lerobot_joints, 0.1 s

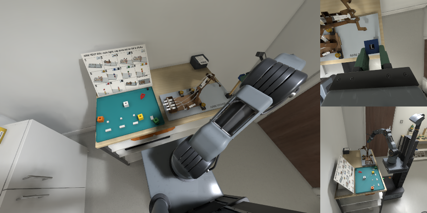R joints 68 34 79 35 59 -84, 355 -493 214, 53 -1 -85, 0 -100 1, 29. Torso joints 466. Base. Camera 8 145 682, 54 -17 -82, -30 -95 0
{"j1.pos": 68.3, "j2.pos": 33.8, "j3.pos": 79.0, "j4.pos": 34.8, "j5.pos": 58.9, "j6.pos": -84.5, "grip.pos": 31, "t1.pos": 466.0, "forward.pos": 0.0, "left.pos": 0.0, "turn_left.pos": 0.0}

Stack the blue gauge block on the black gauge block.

{"j1.pos": 68.3, "j2.pos": 34.1, "j3.pos": 79.5, "j4.pos": 35.1, "j5.pos": 58.2, "j6.pos": -85.0, "grip.pos": 0, "t1.pos": 466.0, "forward.pos": 0.0, "left.pos": 0.0, "turn_left.pos": 0.0}
